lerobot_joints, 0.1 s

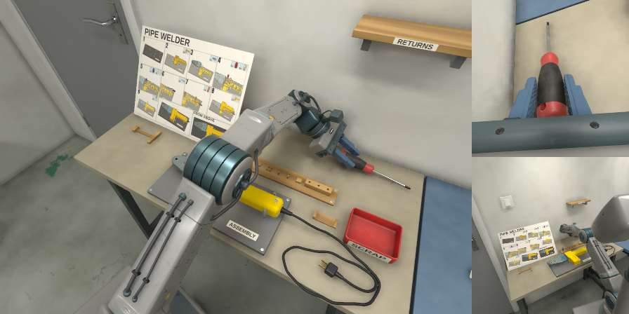R joints -3 49 7 62 -66 74 -62, 757 -107 25, 23 -80 -55, -97 -13 -20, 33. Torso joints 253. Camera 192 -193 567, 49 46 -74, 67 -74 -3
{"j1.pos": -2.7, "j2.pos": 48.7, "j3.pos": 7.3, "j4.pos": 61.9, "j5.pos": -65.5, "j6.pos": 74.0, "j7.pos": -61.8, "grip.pos": 30, "t1.pos": 252.7}

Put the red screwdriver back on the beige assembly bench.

{"j1.pos": -1.6, "j2.pos": 49.0, "j3.pos": 8.6, "j4.pos": 61.3, "j5.pos": -63.5, "j6.pos": 73.0, "j7.pos": -63.0, "grip.pos": 27, "t1.pos": 252.7}
